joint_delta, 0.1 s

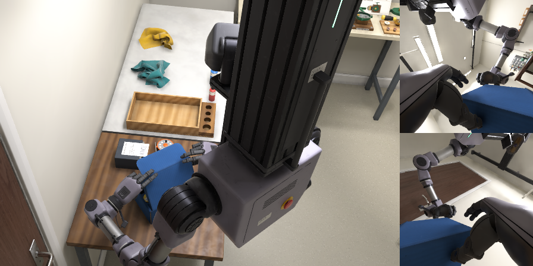R joints -4 17 92 122 -75 -119, 412 -100 210, 47 82 -34, -18 47 87, 80, tips 16 -1 124, 25 94 125, 5 94 125, -11 40 66, -27 37 59. L joints 5 14 83 118 -86 -115, 427 85 210, 32 -88 -34, 25 43 -87, 80, tips 17 1 125, 25 -94 126, 5 -94 125, -11 -40 66, -27 -38 59. Torso joints 762. Base. Camera -421 604 1562, 50 -46 -73, -62 -78 6

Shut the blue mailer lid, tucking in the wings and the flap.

R533490450494482488497t500503500i500500500m500499500r500500500l500500500 L531489447489490481497t500498500i500500500m500500500r500500500l500500499 B500500500
